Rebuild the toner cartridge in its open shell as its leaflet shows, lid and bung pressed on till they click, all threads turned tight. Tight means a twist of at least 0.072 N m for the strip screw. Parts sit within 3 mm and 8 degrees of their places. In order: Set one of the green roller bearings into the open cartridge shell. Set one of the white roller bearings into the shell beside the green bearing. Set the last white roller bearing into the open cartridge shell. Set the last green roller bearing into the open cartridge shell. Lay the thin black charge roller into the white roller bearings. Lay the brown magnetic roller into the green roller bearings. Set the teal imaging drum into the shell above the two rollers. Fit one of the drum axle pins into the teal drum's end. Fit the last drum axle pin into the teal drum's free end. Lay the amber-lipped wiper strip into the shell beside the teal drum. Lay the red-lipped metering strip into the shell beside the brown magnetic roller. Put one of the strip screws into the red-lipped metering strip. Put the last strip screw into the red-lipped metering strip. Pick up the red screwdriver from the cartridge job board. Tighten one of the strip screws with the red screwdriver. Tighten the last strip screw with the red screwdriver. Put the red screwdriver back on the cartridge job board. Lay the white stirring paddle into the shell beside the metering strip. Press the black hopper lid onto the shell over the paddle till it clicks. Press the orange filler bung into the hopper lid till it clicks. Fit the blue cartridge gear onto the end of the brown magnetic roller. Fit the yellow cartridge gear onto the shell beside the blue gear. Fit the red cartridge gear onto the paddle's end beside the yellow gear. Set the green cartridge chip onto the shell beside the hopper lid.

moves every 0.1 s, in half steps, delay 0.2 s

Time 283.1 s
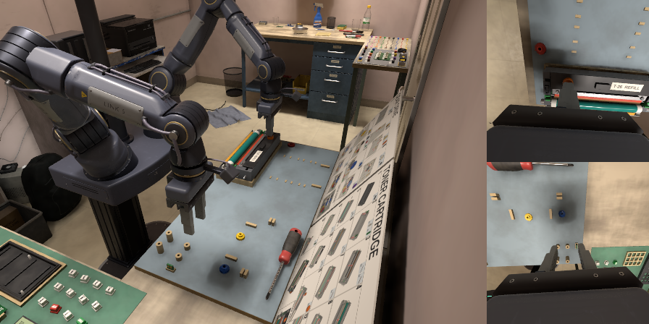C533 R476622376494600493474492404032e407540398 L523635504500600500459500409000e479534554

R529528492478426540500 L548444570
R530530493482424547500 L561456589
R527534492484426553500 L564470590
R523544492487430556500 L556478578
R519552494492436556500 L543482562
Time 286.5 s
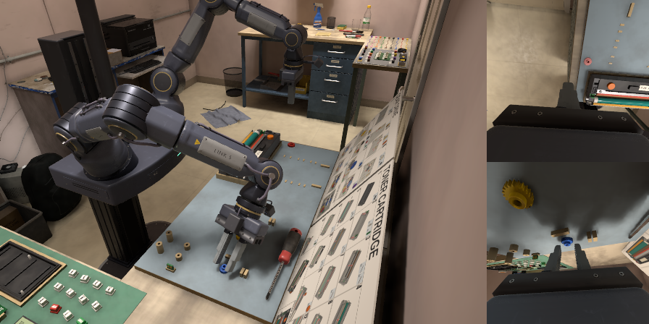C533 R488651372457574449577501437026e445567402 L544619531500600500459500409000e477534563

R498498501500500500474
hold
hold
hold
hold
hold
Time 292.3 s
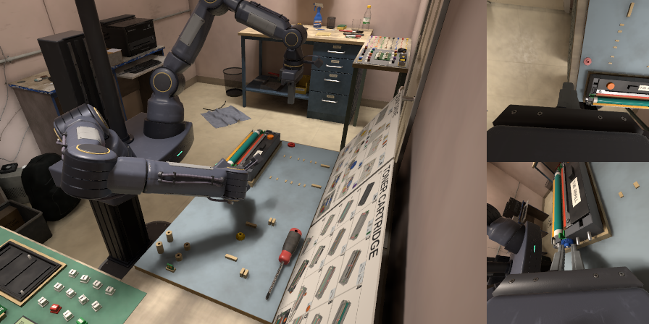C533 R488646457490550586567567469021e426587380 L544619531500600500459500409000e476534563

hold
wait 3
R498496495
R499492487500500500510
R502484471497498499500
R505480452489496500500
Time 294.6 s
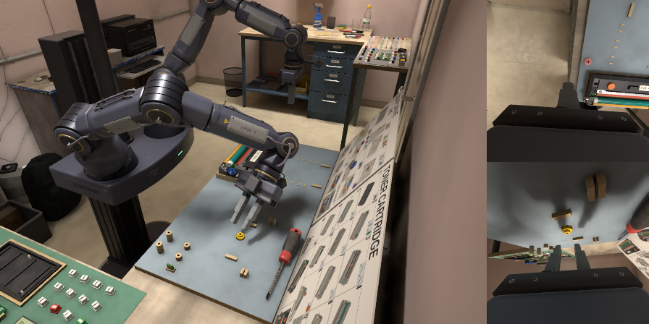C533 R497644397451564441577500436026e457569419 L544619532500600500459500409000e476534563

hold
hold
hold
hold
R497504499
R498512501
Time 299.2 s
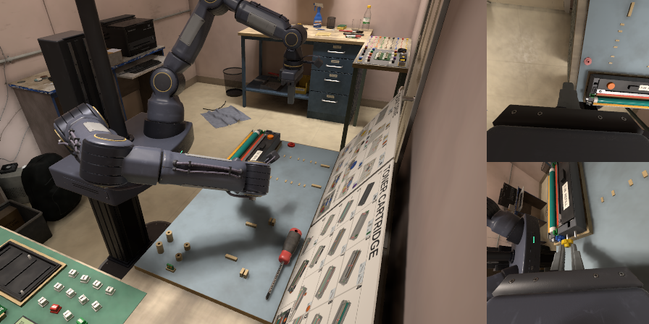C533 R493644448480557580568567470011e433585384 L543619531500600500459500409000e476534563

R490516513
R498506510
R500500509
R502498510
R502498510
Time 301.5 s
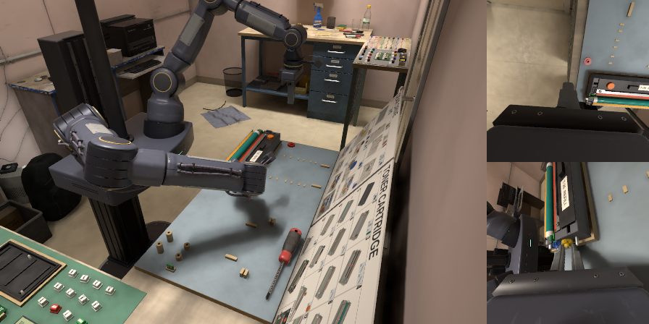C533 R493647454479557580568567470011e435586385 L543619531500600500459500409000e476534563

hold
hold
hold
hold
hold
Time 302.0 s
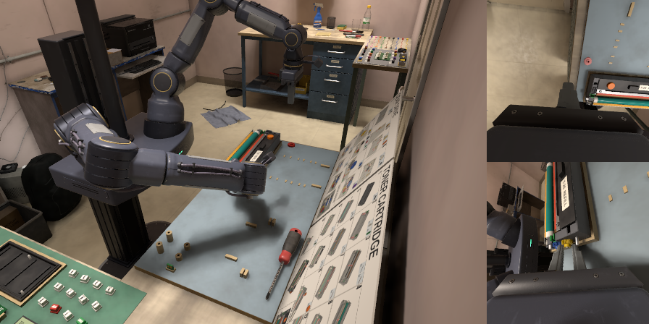C533 R493647454479557580567567470016e435586385 L543619532500600500459500409000e476534563

R500496496 L499506494495488502526
R501492488 L500516485487474506500
R502480475498502501500 L500526476478454514500
R501468458495504502500 L499528468470436522500e531526510
R491456430479512511500 L498526461468424532500e536532513
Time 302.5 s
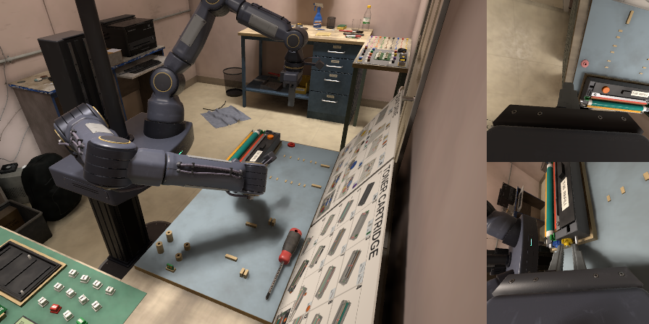C533 R494644450480557579567567468016e434585385 L544624528494599487484486402005e479536563

R480450404464524522500 L499524459467418539500
R471454384453536527500 L498524460468418547500
R464462374447544528500e441410511 L499526463471422554500
R458466370448546525500 L500534465475426561500
R456472371450548520500 L500540470475432563500
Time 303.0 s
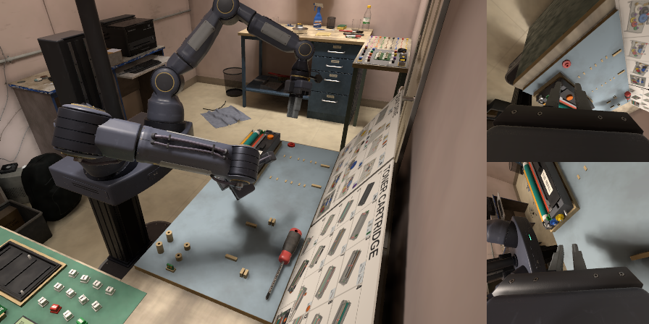C533 R489634425485578561541561433016e422564386 L544630518479586454555472422026e489546566

R456474371451550517500 L498548477482444558500
R453474368453550512500 L497554484487458549500
R454476370458548508500 L500542489492478527500
R454476370459548505500 L498528496496492511500
R459474376463546501500e464474513 L497514499
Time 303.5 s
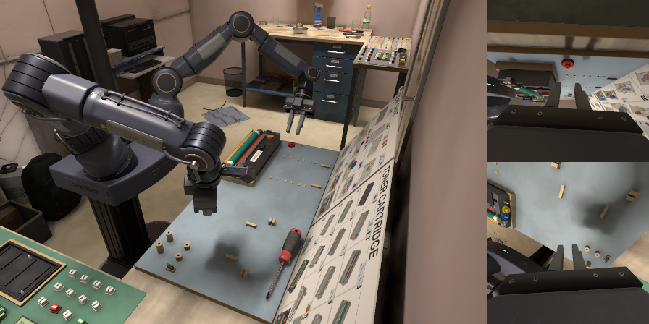C533 R475626386494597524490523403016e408546393 L544643512469564430591500459026e499561568

R462474388469540498500e468482507 L498508501
R468478407477530497500
R475480428481522497500 L498500501
R483484451488514499500
R488490473493508499500
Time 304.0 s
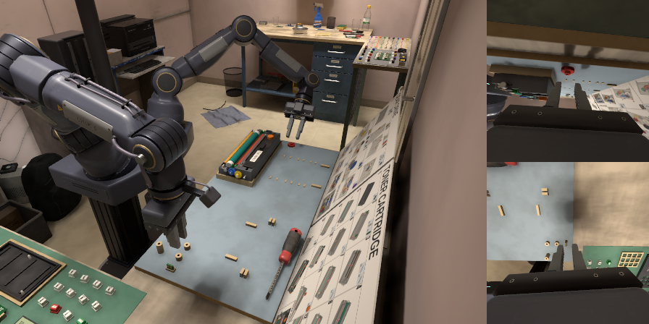C533 R466620360499600502461501408016e400541395 L544645512469564430591500459026e500562568

R494496487
hold
hold
hold
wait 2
R499498503
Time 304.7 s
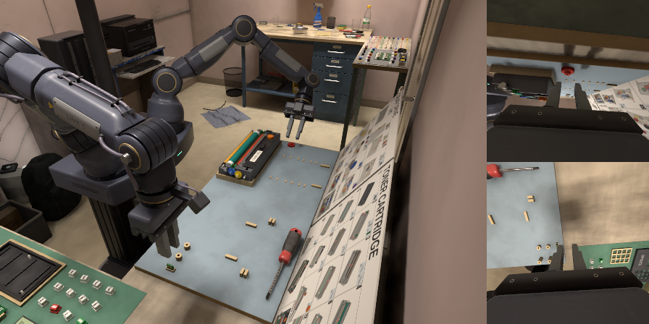C533 R466619358500600500459500409016e400540396 L544645512469564430591500459026e500562568

hold
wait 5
L498506501
L496512500
L496518500
L496520500
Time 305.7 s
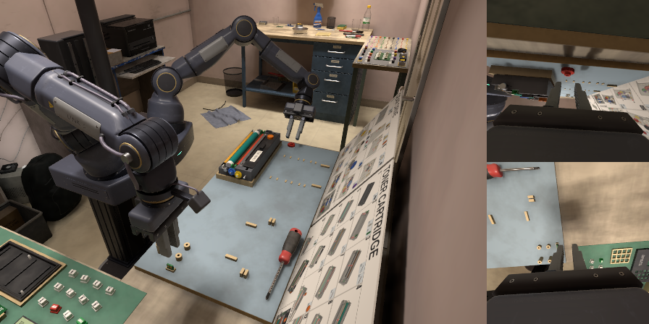C533 R466619358500600500459500409016e400540396 L544647512469564430591500459026e500563568

L496518502
L496510502
L498504501
hold
hold
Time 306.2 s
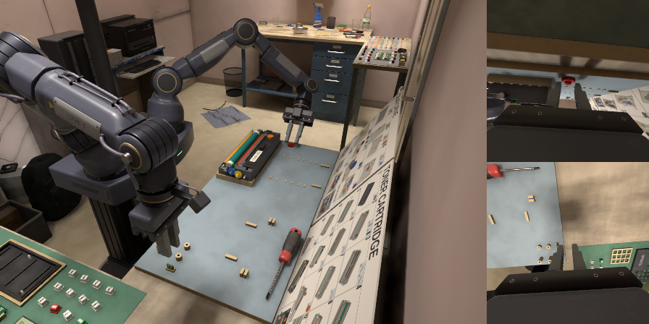C533 R466619358500600500459500409016e400540396 L543651512469564430591500459026e501565568

L498496501500500500474
hold
L498498501
hold
hold
hold
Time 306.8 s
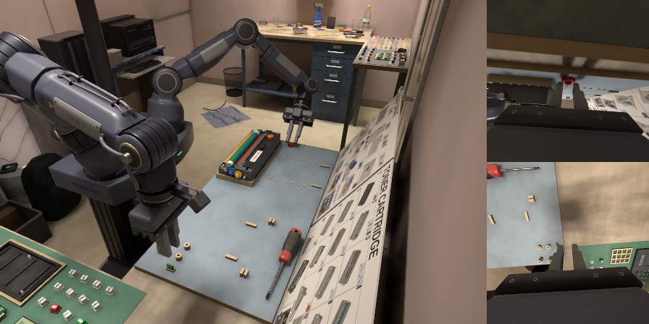C533 R466619358500600500459500409016e400540396 L543650512469564430591500459012e501565568

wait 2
L498494501
L497484499
L491464489502500499500
L482446475505500498500
L466436452520500491500
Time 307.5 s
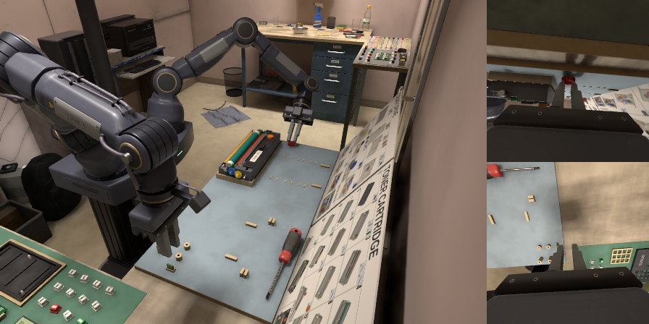C533 R466619358500600500459500409016e400540396 L542645510469565431591500459012e500562568

L452432431537502484500
L441436415551502477500
L435448406557500475500
R498500501 L432462405559500474500e437434406
L431468404560500473500
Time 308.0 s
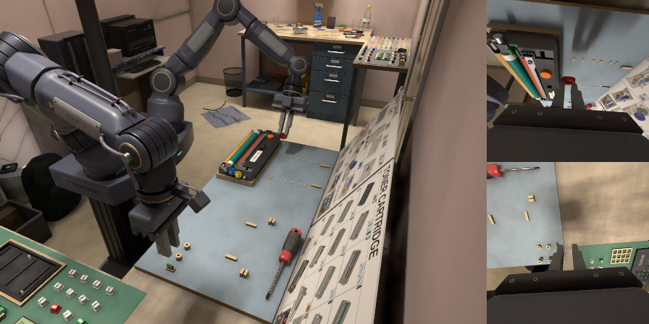C533 R465619358500600500459500409016e400540396 L530631492481589458591500459012e484538552

L431476403560500473500
L429484398562500473500
L430492400564500472500
L429500398567500468500
L432514405565500469500
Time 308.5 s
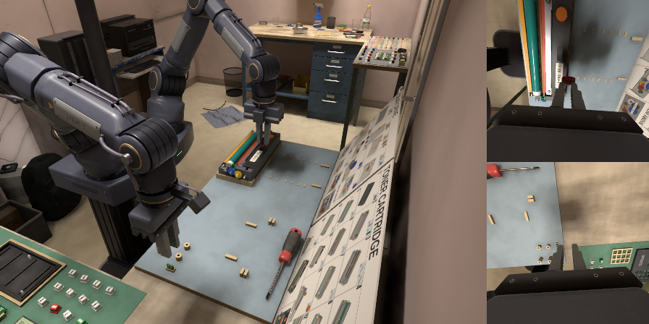C533 R466619358500600500459500409016e400540396 L512626466505599513591501458012e469533516

L439528415562500473500
L456538441546500480500
L471542465529500487500
L485534487513500494500
L492524497
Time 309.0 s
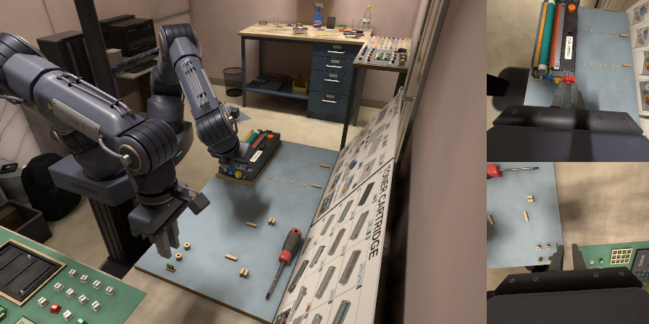C533 R466620358500600500459500409016e400540396 L498633446526577558591500459012e455555479

L498516501
L499508503
L499504503
hold
hold
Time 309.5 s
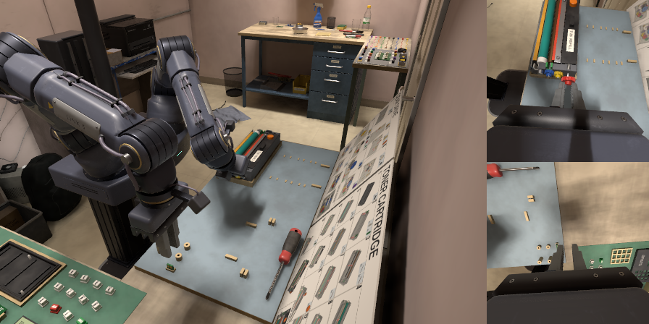C533 R466619358500600500459500409016e400540396 L497638445527577558591500459012e455558477

L499498503
hold
hold
hold
hold
L500498504
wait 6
L499510503
L500522504
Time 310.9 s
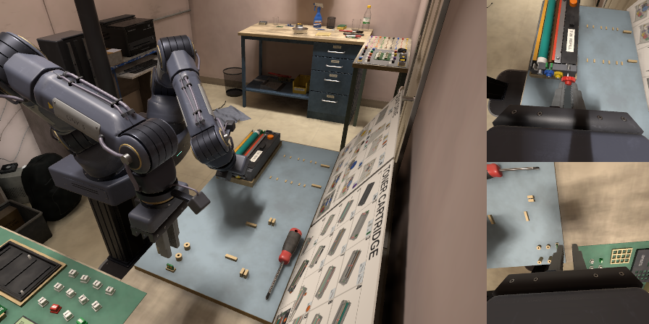C533 R466620358500600500459500409016e400540396 L497638445527577558591500459012e455558477

L501536506
L501544506
L501534508
L501518508
L502506510
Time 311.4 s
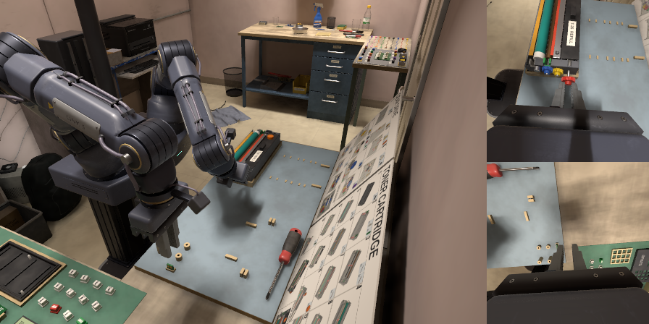C533 R466620358500600500459500409016e400540396 L497646446527576559591500459012e456562475

L502502510
L503498512
L503498512
L502498510
hold
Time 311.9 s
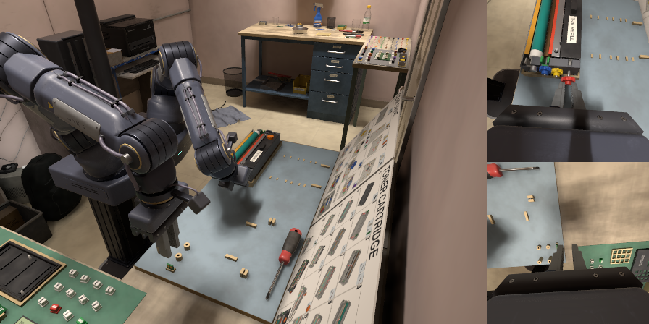C533 R466620358500600500459500409016e400540396 L498647448527577558591500459012e456561476

L500498504
hold
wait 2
L501498506
L502498510
L504500514e512496508
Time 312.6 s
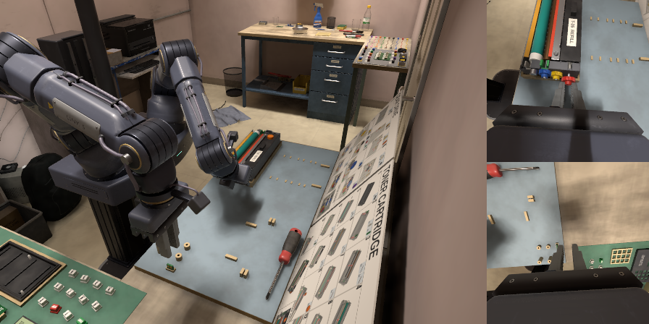C533 R466620358500600500459500409016e400540396 L499647449527577558591500459012e456560476

L505500515e512496508
L504498514
hold
L502498510
hold
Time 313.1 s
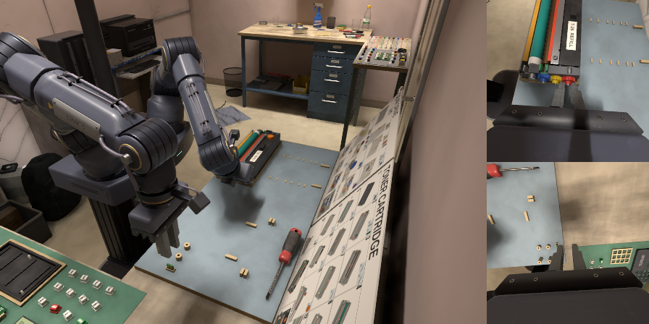C533 R465620358500600500459500409016e400540396 L500647451527577558591500458012e458559478

hold
L501498506502498499510
L499498503502498499504
hold
hold
hold
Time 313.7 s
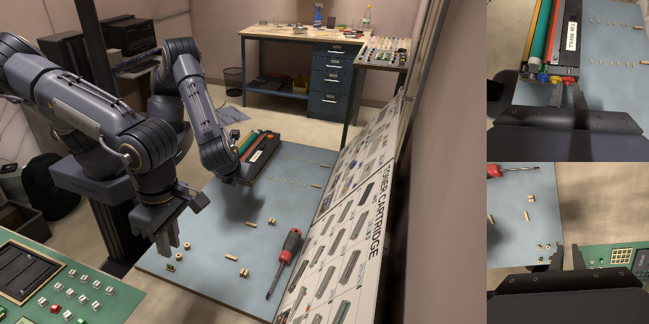C533 R466619358500600500459500409016e400540396 L500647451526577558591500459015e458559477

hold
hold
hold
R494508511 L497494497
R488520523 L496486495
R475536544 L495472493
